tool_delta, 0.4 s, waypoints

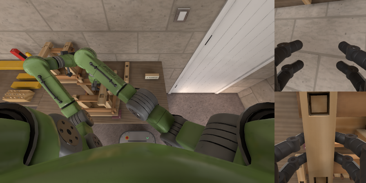R -217 570 321, 0 100 0, -100 0 -1, 35, tips 19 -26 146, 18 25 146, -18 25 146, -18 -26 146. L -339 473 485, 38 53 76, -92 14 36, 55, tips 18 36 146, 18 -35 147, -18 -36 146, -18 36 146. Base. Head 0 63. Camera 821, 0 89 45, 100 0 0

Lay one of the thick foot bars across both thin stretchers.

R500500505500500500487t500501500i500499500m500499500r500501500 L500500500500500500501i500500500m500500500r500500500 B500500500
